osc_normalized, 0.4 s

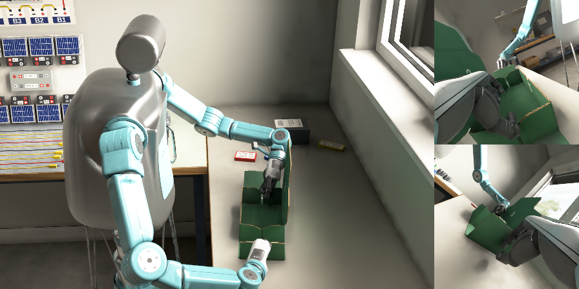R 434 -200 838, 23 62 -75, 26 71 66, 4, tips 15 31 125, 16 55 125, 6 43 74. L 442 74 865, -35 -31 -88, -10 95 -30, 31, tips 16 -15 107, 16 -79 108, 7 -43 74. Base. Camera 349 -1428 1898, -3 88 -48, 100 3 -2

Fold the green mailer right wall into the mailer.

[0.018, 0.048, -0.084, 0.000, 0.000, 0.000, 1.00, -0.002, 0.043, 0.000, 0.001, -0.024, -0.001, 0.000, 0.000, 0.000, 0.000, 0.000, 0.000, 0.000, 0.000, 0.000, 0.35, 0.000, 0.000, 0.000, 0.000, 0.000, 0.000, 0.000, 0.000, 0.000, 0.000, 0.000, 0.000]
